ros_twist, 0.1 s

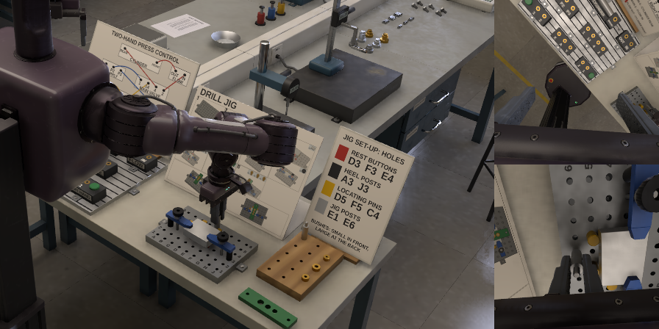R 439 -217 61, 0 0 -100, -100 9 0, 15. L 367 249 454, 0 0 -100, 64 -77 0, 110. Base. Camera -858 -992 1274, 73 39 -57, 52 -85 8

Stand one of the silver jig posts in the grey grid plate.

right_twist: {linear: {x: 0.000, y: 0.001, z: -0.013}, angular: {x: 0.00, y: 0.00, z: 0.00}}
right_gripper: {position: 0.007}
left_twist: {linear: {x: 0.000, y: 0.000, z: 0.000}, angular: {x: 0.00, y: 0.00, z: 0.00}}
left_gripper: {position: 0.110}
cmd_vel: {linear: {x: 0.000, y: 0.000}, angular: {z: 0.00}}
